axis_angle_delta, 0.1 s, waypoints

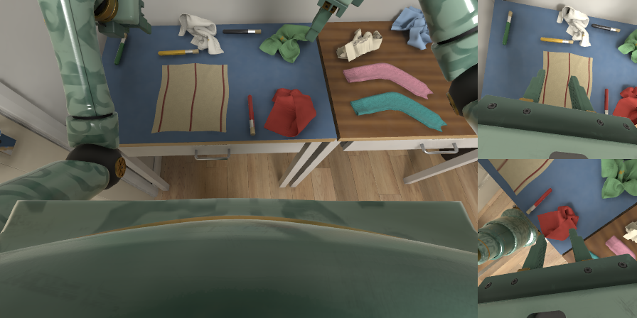R 531 -161 1077, 9 20 -98, 91 -42 0, 40. L 569 238 1046, 57 -5 -82, -8 -100 0, 42. Base. Head 0 69. Camera 104 0 1405, 36 0 -93, 0 -100 0

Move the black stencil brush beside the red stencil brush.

right position: -0.1 0.0 0.0; rotation: -0.56 0.40 -0.72 0.2
left position: 0.0 0.1 0.1; rotation: -0.28 0.94 -0.19 0.8
base: 2.3 -0.3 0.0
head: 0.1 -0.2
